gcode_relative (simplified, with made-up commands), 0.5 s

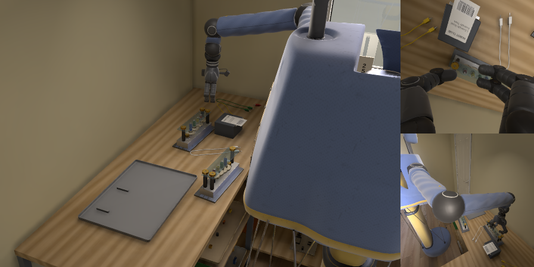R 609 -772 204, 2 -1 -100, -24 97 -2, 40, tips 0 -32 159, 15 31 160, -15 31 160. Base. Camera -69 1045 1127, 32 -80 -50, -93 -38 1

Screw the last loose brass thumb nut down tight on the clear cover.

G91 G1 X-49.8 Y63.1 Z42.1 A0.3 B0.1 C0.0 S40.4
